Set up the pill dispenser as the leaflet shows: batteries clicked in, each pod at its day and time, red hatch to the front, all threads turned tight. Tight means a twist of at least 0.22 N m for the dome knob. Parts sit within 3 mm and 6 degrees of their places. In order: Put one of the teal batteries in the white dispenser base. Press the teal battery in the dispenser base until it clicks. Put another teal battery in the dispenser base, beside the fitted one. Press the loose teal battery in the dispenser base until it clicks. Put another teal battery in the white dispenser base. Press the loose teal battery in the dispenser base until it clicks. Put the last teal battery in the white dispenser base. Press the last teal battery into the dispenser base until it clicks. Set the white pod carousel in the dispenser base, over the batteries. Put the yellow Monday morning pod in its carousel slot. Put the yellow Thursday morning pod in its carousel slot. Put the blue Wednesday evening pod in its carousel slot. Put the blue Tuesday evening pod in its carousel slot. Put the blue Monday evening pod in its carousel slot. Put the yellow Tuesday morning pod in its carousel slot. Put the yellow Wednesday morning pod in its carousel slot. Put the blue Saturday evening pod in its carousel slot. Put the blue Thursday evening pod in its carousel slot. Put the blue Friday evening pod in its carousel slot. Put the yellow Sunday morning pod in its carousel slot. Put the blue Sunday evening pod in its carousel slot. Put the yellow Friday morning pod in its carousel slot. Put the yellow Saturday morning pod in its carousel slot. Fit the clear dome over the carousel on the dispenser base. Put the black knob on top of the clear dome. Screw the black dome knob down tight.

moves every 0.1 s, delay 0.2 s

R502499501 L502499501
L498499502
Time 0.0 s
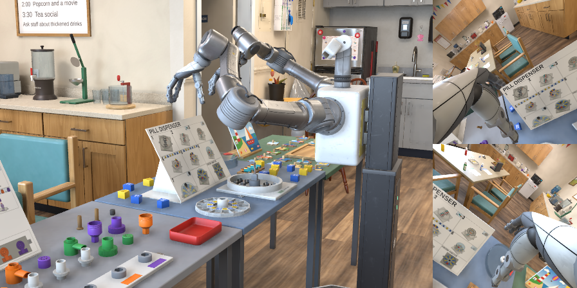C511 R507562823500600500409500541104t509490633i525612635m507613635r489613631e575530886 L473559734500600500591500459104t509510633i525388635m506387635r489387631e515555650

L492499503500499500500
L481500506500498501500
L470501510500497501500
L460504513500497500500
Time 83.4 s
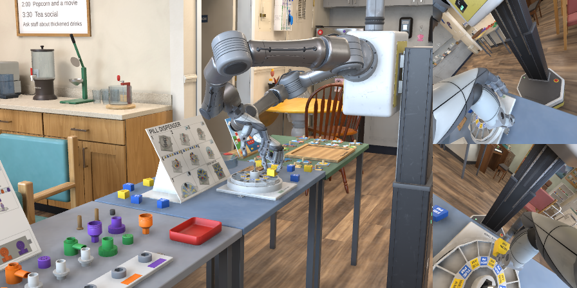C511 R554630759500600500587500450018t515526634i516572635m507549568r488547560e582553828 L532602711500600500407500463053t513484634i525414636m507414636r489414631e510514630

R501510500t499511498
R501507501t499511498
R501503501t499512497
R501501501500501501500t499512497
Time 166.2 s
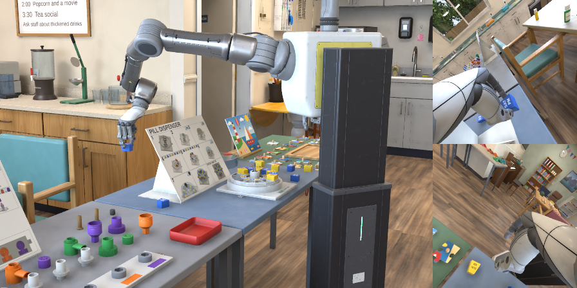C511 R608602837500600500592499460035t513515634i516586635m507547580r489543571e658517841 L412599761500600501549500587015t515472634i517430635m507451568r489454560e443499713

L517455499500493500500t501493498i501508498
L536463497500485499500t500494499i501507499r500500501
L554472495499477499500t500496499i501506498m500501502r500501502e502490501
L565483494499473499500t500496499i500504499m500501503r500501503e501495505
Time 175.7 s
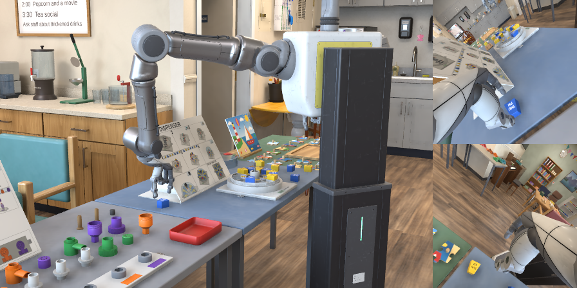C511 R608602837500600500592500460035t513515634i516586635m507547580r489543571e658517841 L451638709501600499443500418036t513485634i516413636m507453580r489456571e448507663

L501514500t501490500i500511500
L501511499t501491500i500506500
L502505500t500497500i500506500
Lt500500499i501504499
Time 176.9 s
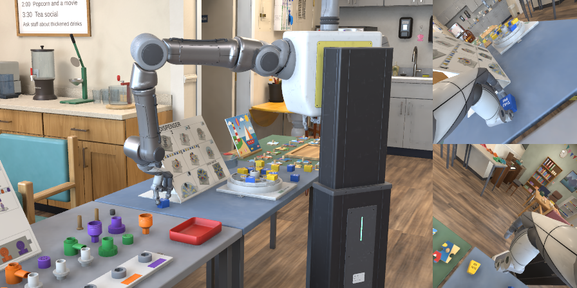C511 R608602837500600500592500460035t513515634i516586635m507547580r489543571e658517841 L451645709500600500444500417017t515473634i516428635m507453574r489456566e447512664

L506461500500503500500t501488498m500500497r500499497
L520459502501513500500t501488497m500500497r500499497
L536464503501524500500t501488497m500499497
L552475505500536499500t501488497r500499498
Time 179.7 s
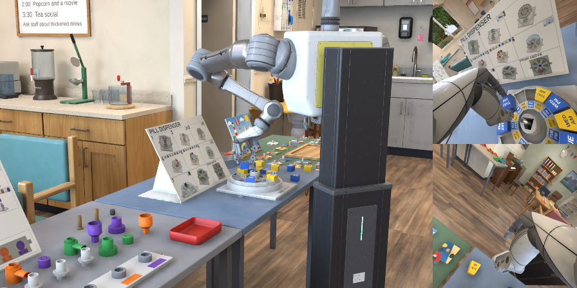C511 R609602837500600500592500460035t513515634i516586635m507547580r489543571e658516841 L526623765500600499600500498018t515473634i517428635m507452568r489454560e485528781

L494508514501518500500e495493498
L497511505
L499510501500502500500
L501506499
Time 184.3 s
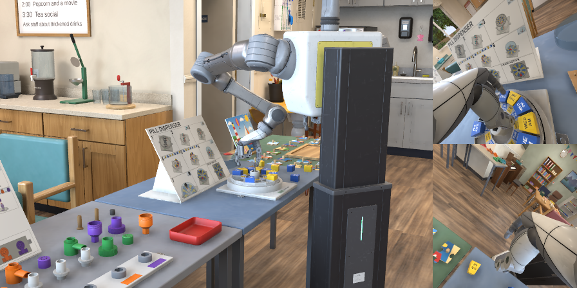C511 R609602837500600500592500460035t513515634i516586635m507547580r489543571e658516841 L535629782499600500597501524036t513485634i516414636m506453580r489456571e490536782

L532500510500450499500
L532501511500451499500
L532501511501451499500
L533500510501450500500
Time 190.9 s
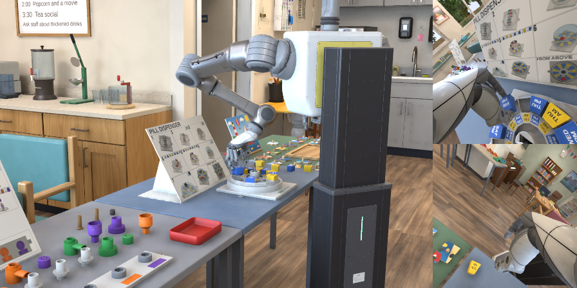C511 R609602837500600500592500460035t513515634i516586635m507547580r489543571e658517841 L520628761500600500593500538018t514474634i516428635m507451568r489454560e475535772

L500511499t500489498
L500512499t500489498
L500511499t500489498
L500508499t500489498
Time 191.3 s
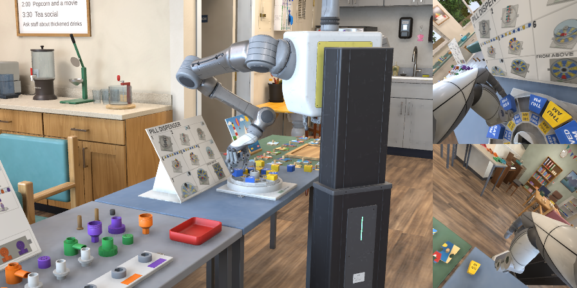C511 R609602837500600500592500460035t513515634i516586635m507547580r489543571e658517841 L520631761500600500593500538018t514474634i516428635m507451568r489454560e475537772

L501505499500500500500t500488497
Lt500488497
L500501499t500488497
Lt500489498
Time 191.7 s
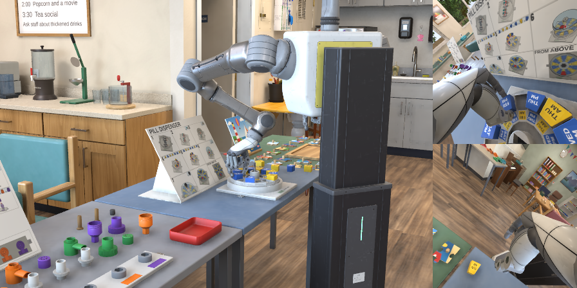C511 R609602837500600500592500460035t513515634i516586635m507547580r489543571e658517841 L520635761500600500593500538018t514474634i516428635m507451568r489454560e476540772

Lt500489498
Lt500489498
Lt500488498
Lt500488498
Lt500488497
Lt500491498i501508498
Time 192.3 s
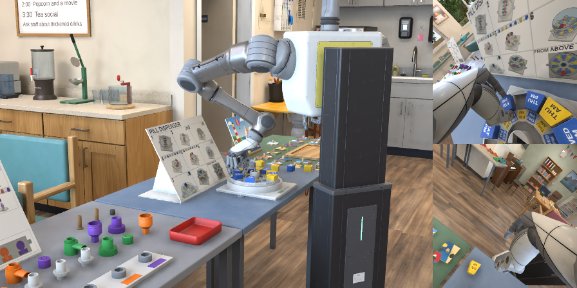C511 R609602837500600500592500460035t513515634i516586635m507547580r489543571e658517841 L520635761500600500593500538018t514474634i516428635m507451568r489454560e476540771

Lt500497499i500503499
L500499499500500501500t500501500i500499500
hold
Lt500501500i500499500
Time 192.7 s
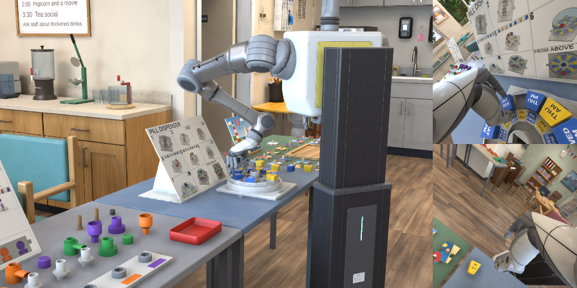C511 R609602837500600500592500460035t513515634i516586635m507547580r489543571e658517841 L520635761500600500593500538019t514475634i516428635m507451568r489454560e476540771

L500499499t500501500i500499500
L500497499t499503500i500497500
L500491498t499506500i500493500m500501504r500501503
R499501500 L499484498500499500500t499508500i500489500m500501506r500501506
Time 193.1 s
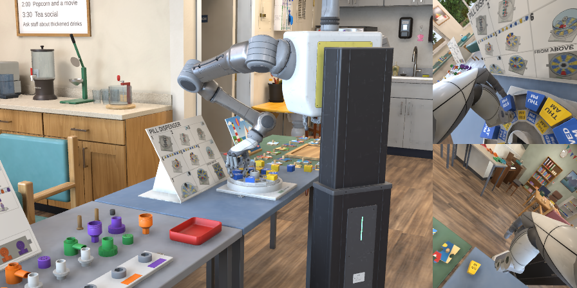C511 R609602837500600500592500460035t513515634i516586635m507547580r489543571e658517841 L520635761499600500593501538022t514477634i516426635m507451568r489454560e477540772

R498509501501499500500 L494471496500495500500m500500506r500501507
R496519502501498500500 L486460492500490500500i500494500m500500507r500501506
R495530503500498500500 L468453483500478500500m500500506r500501505
R495539504500498500500 L452450475500467500500m500501505r500501504
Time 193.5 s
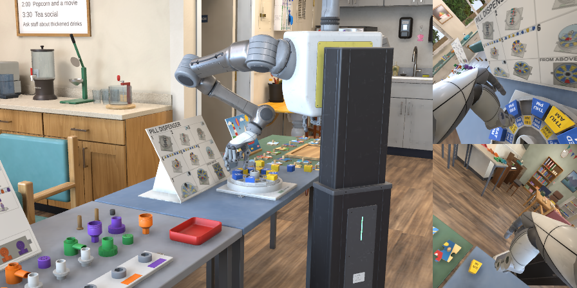C511 R608606838500600500592500461035t513515634i516586635m507547580r489543571e656519841 L517623760499600500589501545035t513485634i516415635m507452575r489455567e471531769

R495544503501497500500e491517499 L441452469500460500500e442446417
R495544503501497501500e483528497 L439458467499458500500r500501501e452449405
R495542503501498500500 L441471468499458499500e465462404
R497538503500498500500 L446486471499461500500e478476415
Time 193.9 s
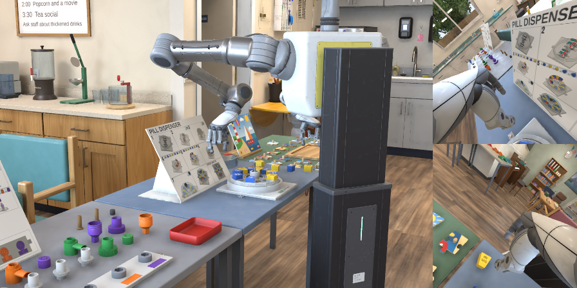C511 R606622840500600500593500464035t513515634i516586635m507547580r489543571e652526841 L497606750500600500560500580036t513485634i516414635m507453580r489456571e453515748

R499529503 L461499479499472501500e490491446
R500519502501499501500 L479504488500485501500e497497475
R501510501 L492504495500494501500
hold
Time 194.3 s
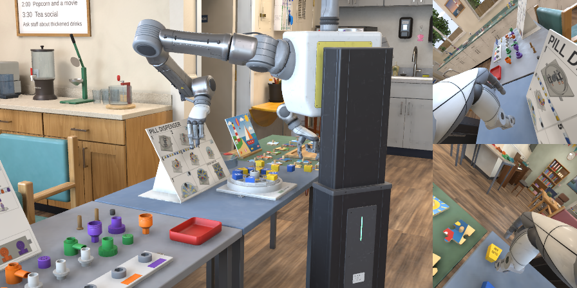C511 R604637841501600499594499466035t513515634i516586635m507547580r489543571e646538839 L477601740500600499516500599036t513485634i516414635m507453580r489457571e442504713

hold
L502499499500500500500
hold
hold
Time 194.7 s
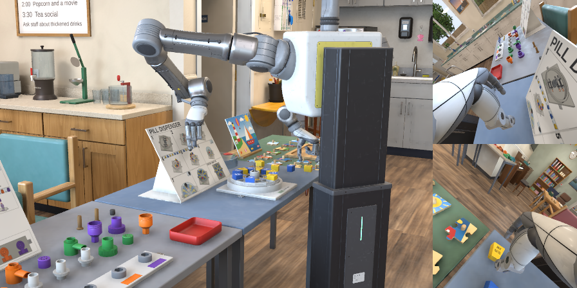C511 R604638841500600500594500466035t513515634i516586635m507547580r489543571e645539839 L476602739500600500513500599036t513485634i516414635m507453580r489457571e442504711

hold
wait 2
L502498500
hold
hold
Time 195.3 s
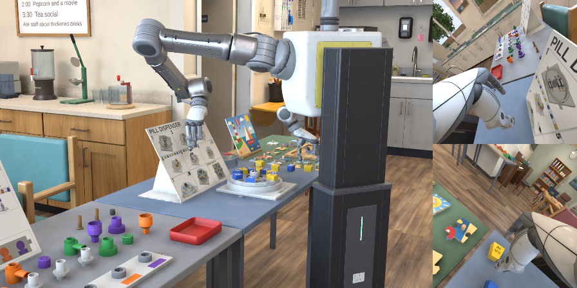C511 R604638841500600500594500466035t513515634i516586635m507547580r489543571e645539839 L476602739500600499513501599036t513485634i516414635m507453580r489457571e442504711

hold
R502505500t501503500i500497500
R502511500t501506500i500493500 L502499499
R502515499500501500500t502509500i500490500
R501515499t502510500i500489500
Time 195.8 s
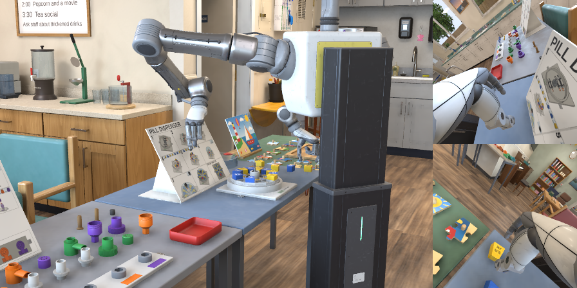C511 R604640842500600500594500466033t513516634i516585635m507547580r489543571e645541838 L476602739500600499513500599036t513485634i516414635m507453580r489457571e442504711

R501511500t502509500i500494500
R502506500t501507500i500496500
Rt499498500i500499500
Rt500502499i501494499m500500499r500500499
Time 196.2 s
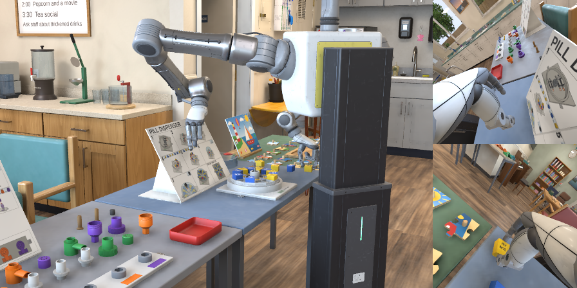C511 R604645842500600500594500465019t514526634i516575635m507547580r489543571e644544838 L476602739500600499513501599036t513485634i516414635m507453580r489457571e442504711

R501500499t500506498i501489498m500500496r500500497
Rt500510497i501489497 L501499500
Rt501512497i501489497m500500497r500500497
R500498499t501512498m500500497r500500497
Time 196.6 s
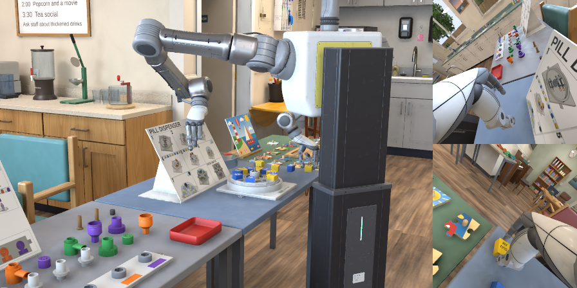C511 R605646842500600500594500466018t515526634i517572635m507547577r489543569e644544837 L476602739500600499513501599036t513485634i516414635m507453580r489457571e442504711

R500491499t500512498m500500497r500500497
R499481496500501500500t500512498m500500497r500500497
R492469485500505500500t500512498m500500497r500501497
R482461471500509500500t500512498m500500497r500501497
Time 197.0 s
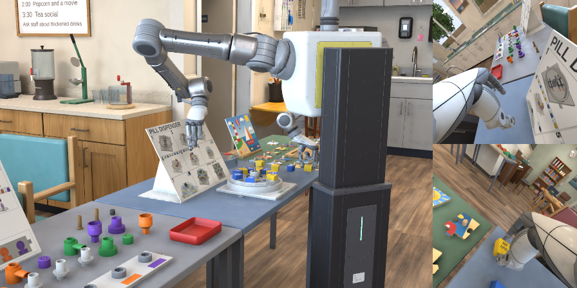C511 R604645841500600500594500466018t515526634i517572635m507548574r489543566e644543838 L476602739500600499513501599036t513485634i516414635m507453580r489457571e442504711

R472460458500514500500t500512498m500500497r500501497
R465464448499517500500t500512497m500500497
R462476444499518500500t500512497m500501497r500501498
R462487442499519500500t501512497
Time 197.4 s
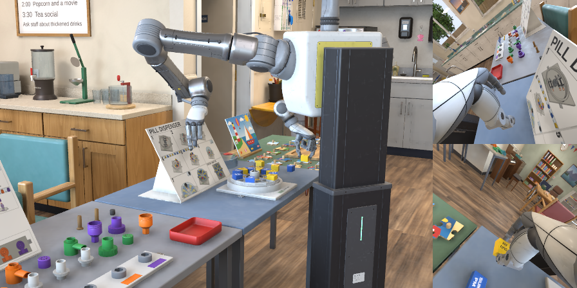C511 R597630831500600501589501454017t515526634i516572635m507548570r489544562e644537839 L476602739500600499513501599036t513485634i516414635m507453580r489457571e442504711

R463495442499519500500t500511498r499502499
R463499443499519501500t500511498
R463500442499519501500t500511498
R462499442499519501500t500512497
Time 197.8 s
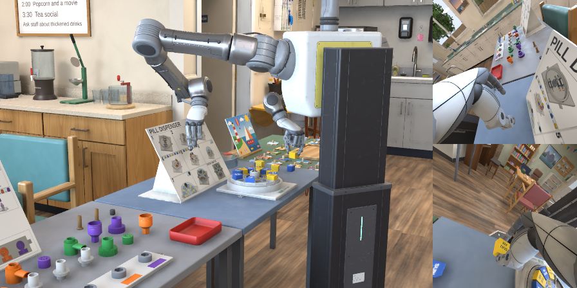C511 R579623804501600501571500430018t515526634i516572635m507549568r489546560e631544836 L476602739500600499513501599036t513485634i516414635m507453580r489457571e442504711

R462499442499519501500t500512497
R462500443499519501500t500512497
R462500443499519501500t500511498
R463499443499519501500t500511498
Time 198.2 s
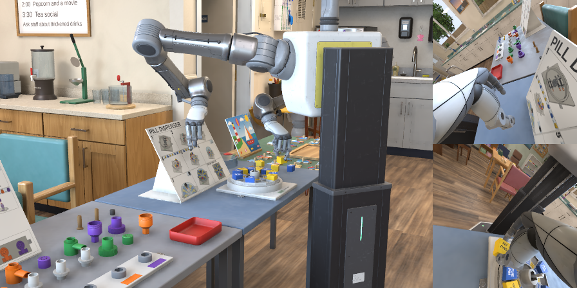C511 R562623780501600501549501413018t515527634i516572635m507549568r488547560e618552831 L476602739500600499513501599036t513485634i516414635m507453580r489457571e442504711

R464499445499518502500t500511498
R468500450499516502500t500512497
R477504463499512502500t500512497
R487508478499507501500t500512497
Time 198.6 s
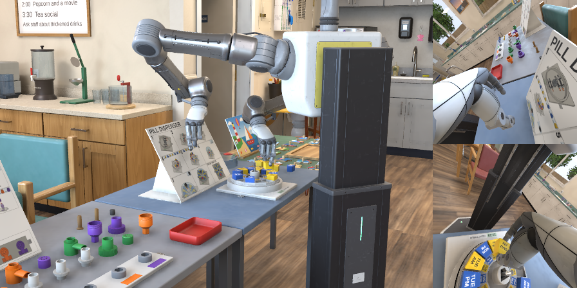C511 R548623760501600501528500404018t515526634i516572635m507549568r488547560e607556824 L476602739500600499513501599036t513485634i516414635m507453580r489457571e442504711

R495511491t500511498
R500511497t500511498
R501507499500501501500t500511498
Rt500512497
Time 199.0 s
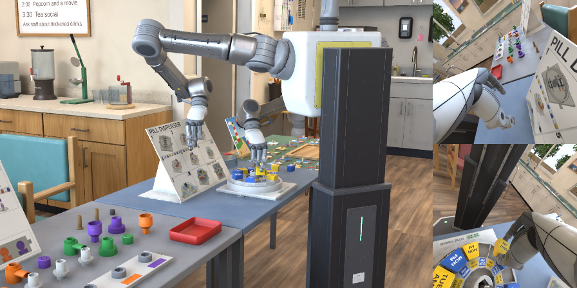C511 R541626750501600500517500401018t515526634i516572635m507549568r488547560e601560819 L476602739500600499513501599036t513485634i516414635m507453580r489457571e442504711

R501499499500500501500t500512497
Rt500512497
Rt500511498
Rt500511498
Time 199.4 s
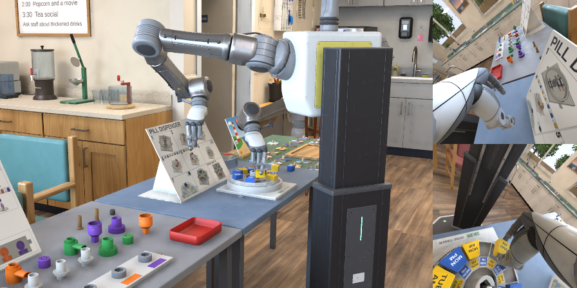C511 R541628749500600500516500401018t515527634i516572635m507549568r488547560e602561819 L476602739500600499513500599036t513485634i516414635m507453580r489457571e442504711

Rt500511498
Rt500512497
Rt500512497
Rt500512497
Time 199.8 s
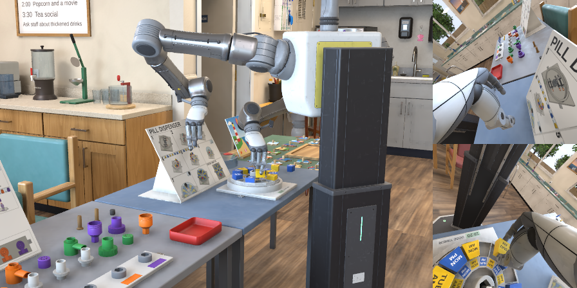C511 R541628749500600500516500401018t515526634i516572635m507549568r488547560e602561819 L476602739500600499513501599036t513485634i516414635m507453580r489457571e442504711

Rt500511498
R501501500500501500500t500511498
R501503500500502500500t500511498
R501507500500502500500t500512497
R501510499t500512497
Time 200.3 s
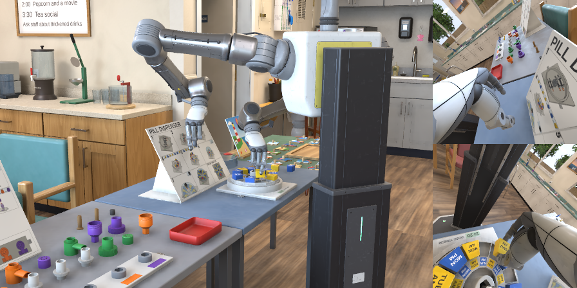C511 R541628749500600500516500401018t515526634i516572635m507549568r488547560e602561819 L476602739500600499513501599036t513485634i516414635m507453580r489457571e442504711

R501511499t500512497
R501510499t500511498
R502508500t500511498
R502506500t500511498
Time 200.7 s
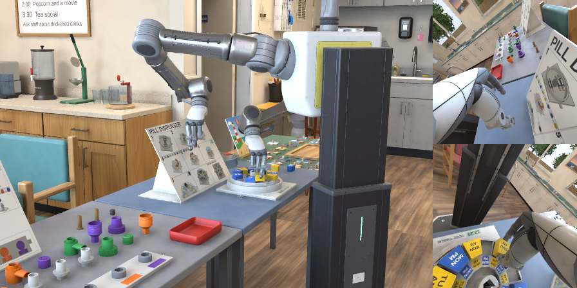C511 R540633749500600500514500401018t515527634i516572635m507549568r488547560e603564817 L476602739500600499513501599036t513485634i516414635m507453580r489457571e442504711

Rt500512497
Rt500512497
Rt500512497
Rt500511498
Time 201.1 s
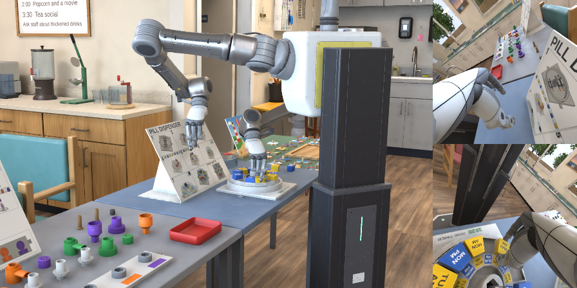C511 R541635750500600500514500401018t515526634i516572635m507549568r488547560e603565817 L476602739500600499513501599036t513485634i516414635m507453580r489457571e442504711

Rt500511498
Rt500511498
Rt500512497
Rt500512497
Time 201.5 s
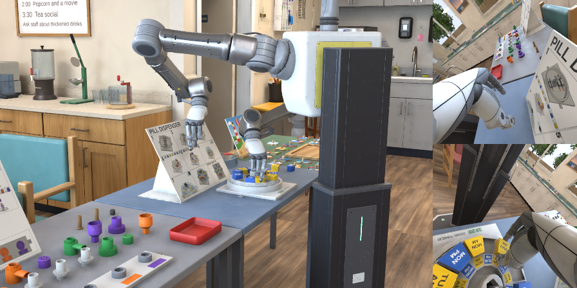C511 R541635749500600500514500401018t515526634i516572635m507549568r488547560e603565817 L476602739500600499513501599036t513485634i516414635m507453580r489457571e442504711

Rt500509498i501492498
R501499499500501500500t500503500i501497500
Rt500499500i500501500
hold
Rt500499500
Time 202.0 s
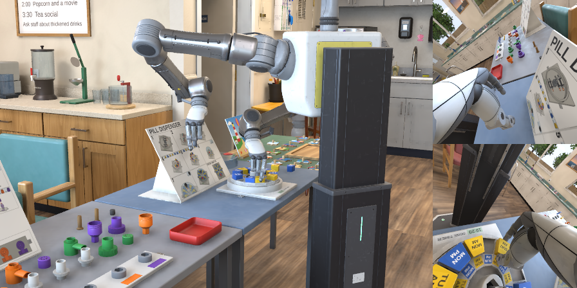C511 R541635749500600500513500401018t515526634i516573635m507549568r488547560e603565817 L476602739500600499513501599036t513485634i516414635m507453580r489457571e442504711

Rt500499500i500501500
R501497500t500497500i500503500
R501490500t499494500i500508500m500499504r500499503
R502482501501499501500t499491500i500510500m500499506r501497506
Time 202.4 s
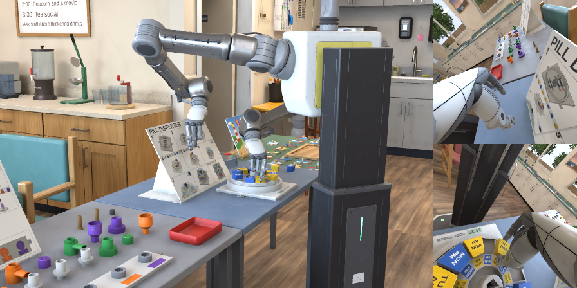C511 R541635749500600500513500401021t514524634i516574635m507549568r488547560e603565817 L476602739500600499513501599036t513485634i516414635m507453580r489457571e442504711

R504471505501494501500i500509500m499500507r501497507
R508463513500488500500m499500507r500498507
R515465530500475499500m500500506r500500505
R522473546500462499500m500499505
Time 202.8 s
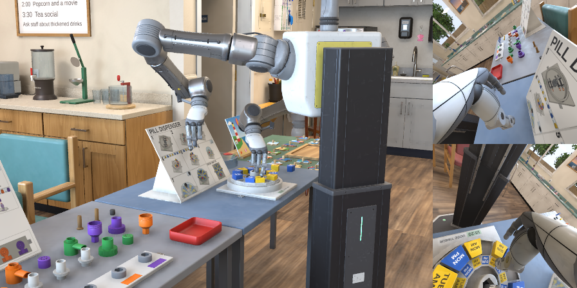C511 R541626751499600501519501402035t513516634i516585635m507548574r489544567e602558821 L476602739500600499513501599036t513485634i516414635m507453580r489457571e442504711

R526484555500454499500r500500502
R528494559500451499500
R528499560500449499500
R528499560501449499500
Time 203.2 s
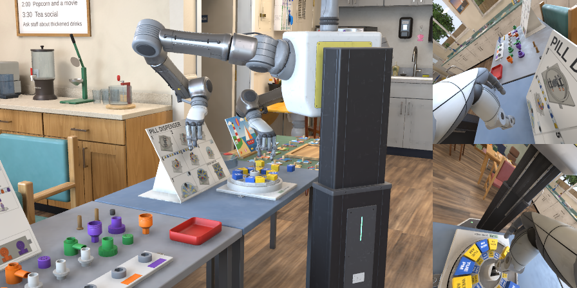C511 R549617768499600500561501421036t513515634i516586635m507547580r489544571e602548825 L476602739500600499513501599036t513485634i516414635m507453580r489457571e442504711

R529499560502449499500
R529499560502450499500
R529501560502449499500
R529505560502449499500
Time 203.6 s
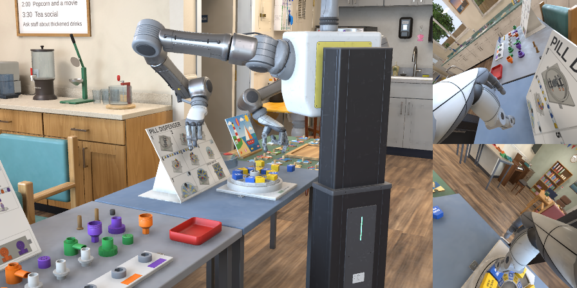C511 R561616793498600499599501483036t513515634i516586635m507547580r489543571e604536830 L476602739500600499513501599036t513485634i516414635m507453580r489457571e442504711

R529516560501449499500
R529527560501450499500
R528536558502452500500
R526538553501456500500
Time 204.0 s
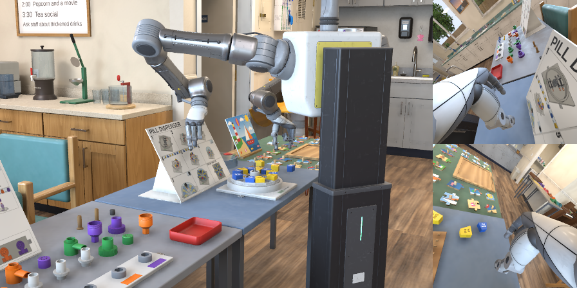C511 R572620819499600499584501554036t513515634i516586635m507547580r489543571e613523836 L476602739500600499513500599036t513485634i516414635m507453580r489457571e442504711

R519533537501468500500
R512523521501481500500
R506512508501491500500
R503504502
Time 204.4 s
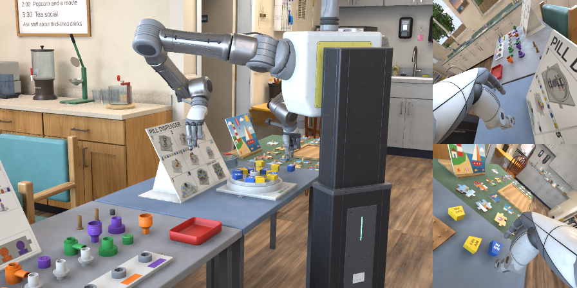C511 R582635840500600499538501592036t513515634i516586635m507547580r489543571e626522839 L476602739500600499513501599036t513485634i516414635m507453580r489457571e442504711

R501500500501500501500
hold
hold
hold
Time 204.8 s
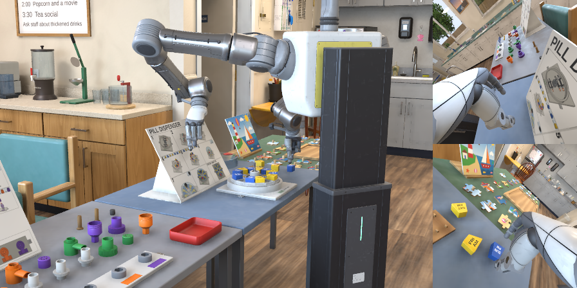C511 R583638842500600499531500595036t513515634i516586635m507547580r489543571e627523840 L476602739500600500513500599036t513485634i516414635m507453580r489457571e442504711

hold
R501505499i500499500
R501511499t501504500i500495500
R501515499t501507500i500492500
